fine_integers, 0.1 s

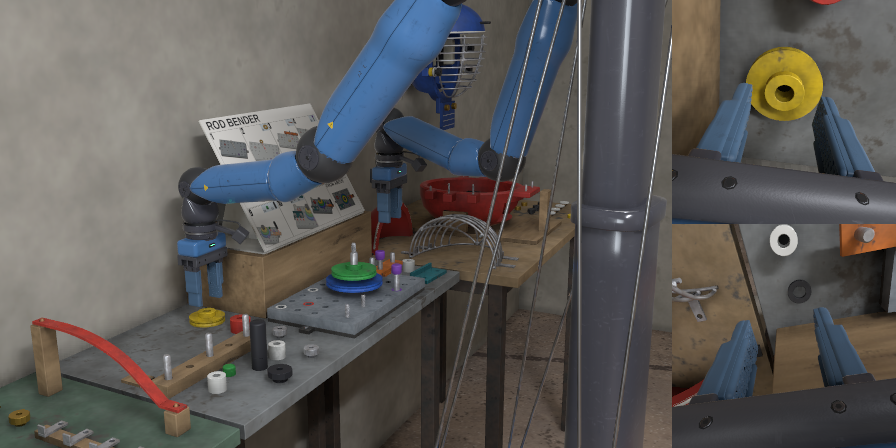R 502 -288 131, 0 0 -100, -10 99 0, 48. L 614 224 54, 0 0 -100, -10 99 0, 52. Base. Camera -472 1233 546, 58 -78 -23, -80 -59 -2
50180,-28818,13131,-1640,31358,-67,4810,61425,22376,5437,1643,-31350,9,5165,0,0,0

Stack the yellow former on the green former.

50192,-28813,13124,-1640,31358,-66,4810,61446,22374,3600,1643,-31352,9,5165,12,-12,-1
